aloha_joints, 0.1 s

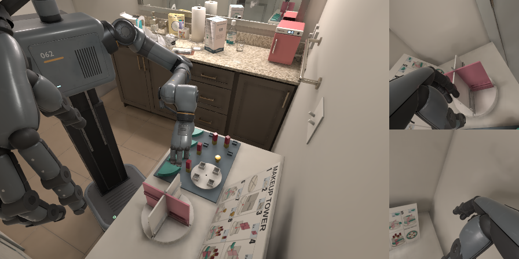R joints 103 49 -58 47 -107 94 -129, 701 -168 579, -3 23 -97, 86 -49 -14, 96, tips 17 -13 122, 29 106 123, 6 107 125, -18 107 121. L joints 25 51 -33 119 58 -64 6, 538 120 203, -2 -6 -100, -68 73 -3, 31, tips 17 -23 124, 26 -71 125, 6 -70 124, -13 -41 66. Torso joints 769. Camera 910 -173 769, -52 52 -68, 69 72 3
[0.435, 0.897, -0.574, 2.084, 1.011, -1.111, 0.101, 0.32, 0.017, -0.023, 0.124, 0.026, -0.071, 0.125, 0.006, -0.070, 0.124, -0.013, -0.041, 0.066, 1.793, 0.860, -1.017, 0.826, -1.873, 1.641, -2.243, 1.00, 0.017, -0.013, 0.122, 0.029, 0.106, 0.123, 0.006, 0.107, 0.125, -0.018, 0.107, 0.121, 0.769]

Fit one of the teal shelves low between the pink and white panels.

[0.204, 0.970, -0.540, 2.202, 0.823, -1.032, 0.238, 0.32, 0.017, -0.023, 0.123, 0.026, -0.071, 0.125, 0.006, -0.070, 0.124, -0.013, -0.041, 0.066, 1.793, 0.861, -1.018, 0.828, -1.873, 1.641, -2.242, 1.00, 0.017, -0.013, 0.122, 0.029, 0.106, 0.124, 0.006, 0.107, 0.125, -0.018, 0.107, 0.121, 0.769]
